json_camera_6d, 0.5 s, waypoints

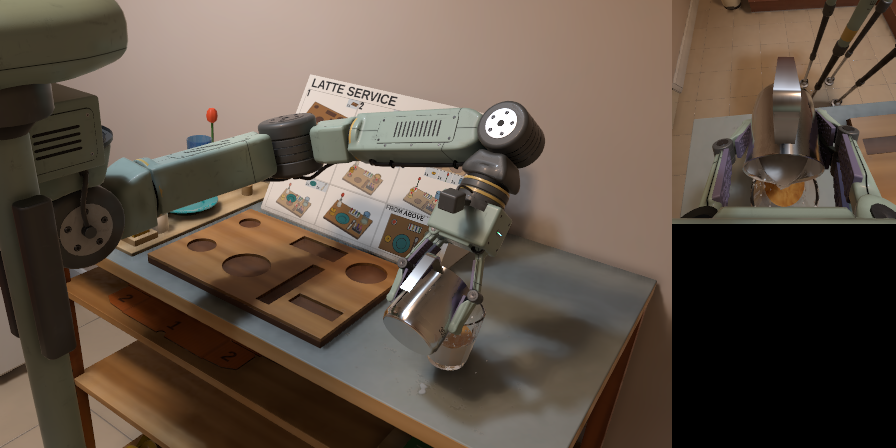R 117 106 785, -44 90 -5, -74 -33 59, 73. Base. Camera 546, 6 -90 -43
{"arm": {"position": [0.117, 0.106, 0.785], "rotation": [-0.506, -0.299, -0.809, -0.741, -0.330, 0.585], "gripper": 0.073}, "base": [0.000, 0.000, 0.000]}

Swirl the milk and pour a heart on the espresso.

{"arm": {"position": [0.118, 0.104, 0.785], "rotation": [-0.494, -0.325, -0.806, -0.740, -0.329, 0.586], "gripper": 0.062}, "base": [0.000, 0.000, 0.000]}
